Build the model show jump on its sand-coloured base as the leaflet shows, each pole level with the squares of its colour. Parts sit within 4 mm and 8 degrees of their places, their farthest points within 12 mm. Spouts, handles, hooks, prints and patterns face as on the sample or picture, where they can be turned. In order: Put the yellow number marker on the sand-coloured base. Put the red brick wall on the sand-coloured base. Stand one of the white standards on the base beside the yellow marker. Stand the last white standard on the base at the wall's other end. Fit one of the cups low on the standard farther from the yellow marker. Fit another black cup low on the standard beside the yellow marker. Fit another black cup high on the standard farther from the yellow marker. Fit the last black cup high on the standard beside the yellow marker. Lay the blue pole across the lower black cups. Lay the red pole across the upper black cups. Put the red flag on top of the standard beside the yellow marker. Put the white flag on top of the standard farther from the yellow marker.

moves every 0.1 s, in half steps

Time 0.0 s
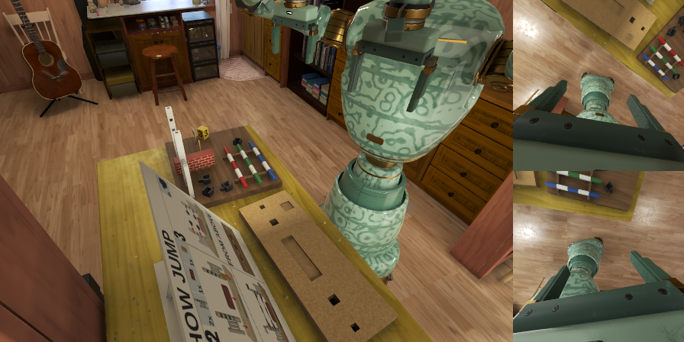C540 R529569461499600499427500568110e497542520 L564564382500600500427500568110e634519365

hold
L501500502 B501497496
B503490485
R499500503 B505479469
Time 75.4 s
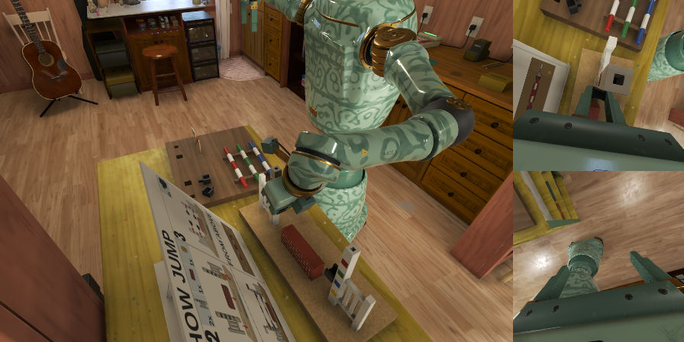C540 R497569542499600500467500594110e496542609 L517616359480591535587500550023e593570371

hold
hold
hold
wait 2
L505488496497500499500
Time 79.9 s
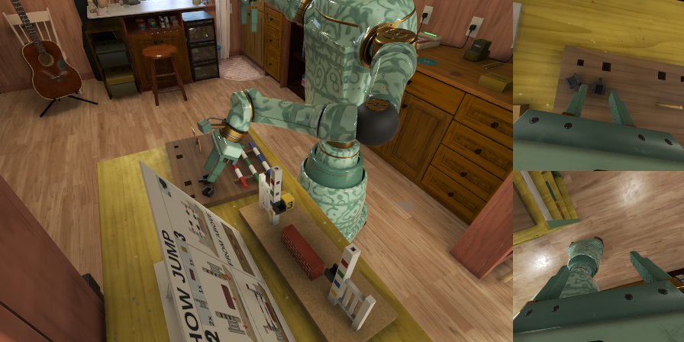C540 R497569542499600500467500594110e495542609 L470629400450585484469500595041e563574378

L488520496
L495512498
hold
hold
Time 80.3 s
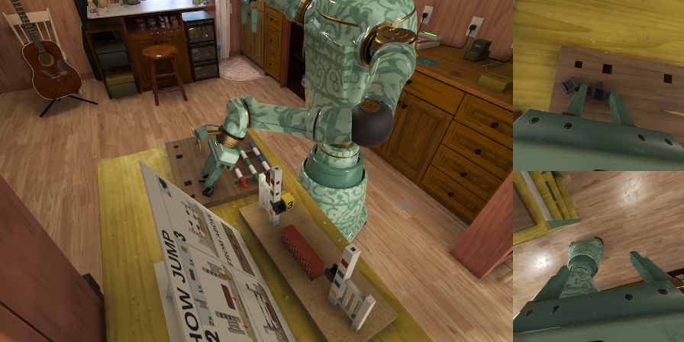C540 R497569542499600500467500594110e495542609 L469633399450585483469500595041e562575379

L501498502501500502460
hold
L500498500
hold
hold
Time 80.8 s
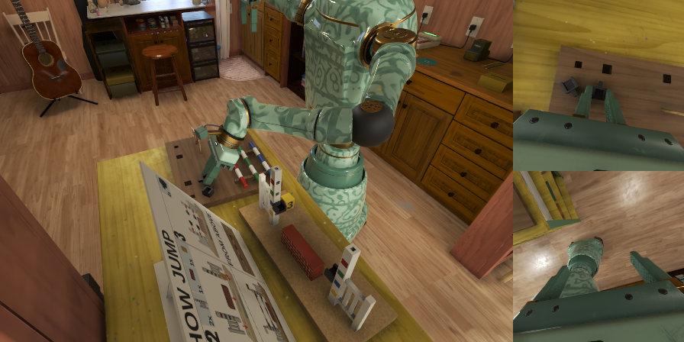C540 R497569542499600500467500594110e496542609 L468632399450585484469500595023e562575379

hold
L502482499
L502464495500498500500
L503448481500490500500
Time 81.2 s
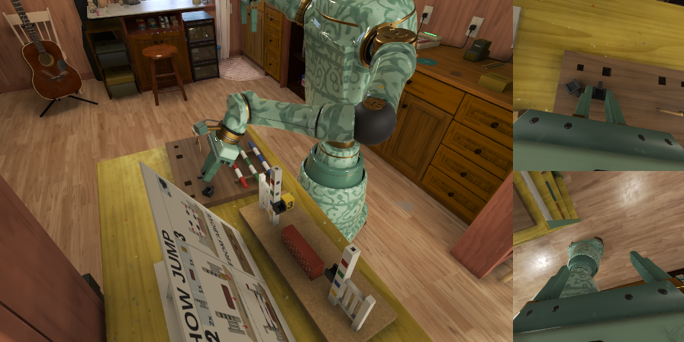C540 R497569542499600500467500594110e495542609 L469628398450585483467500595023e562574379

L503436466500482500500
L505424450499472498500
L509416440499464498500
L515416433500458500500
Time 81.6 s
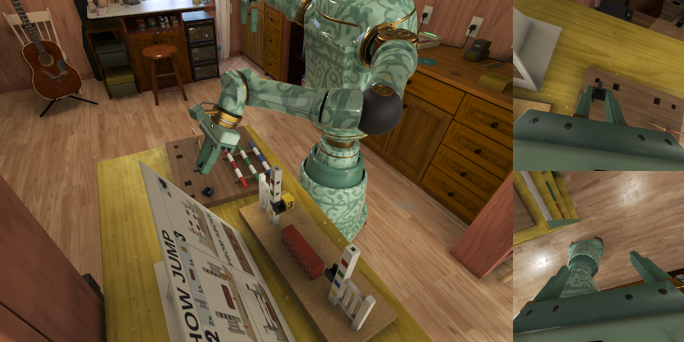C540 R497569542499600500467500594110e495542609 L470614389454585474451500587023e563567378

L522422428500454500500
L529432423500452500500
L537440422499450498500e510460498
L547454420499448498500
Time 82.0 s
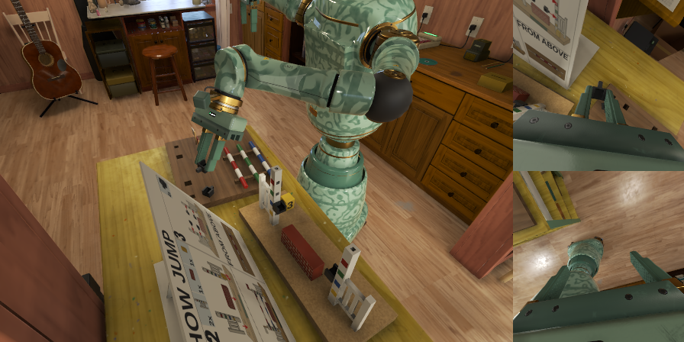C540 R497569542499600500467500594110e496542609 L476598371468585459421500562023e564559377

L555464419500446500500
L561478418500446500500
L565484421500446500500
L570492423499446498500
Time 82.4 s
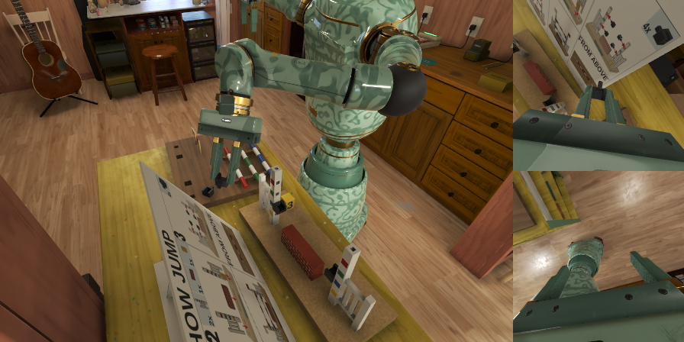C540 R497569542499600500467500594110e496542609 L489594354486586450404499527023e569555376

L573496426499448498500
L577498429500448500500
L581502434502448499500
L587504438502450499500
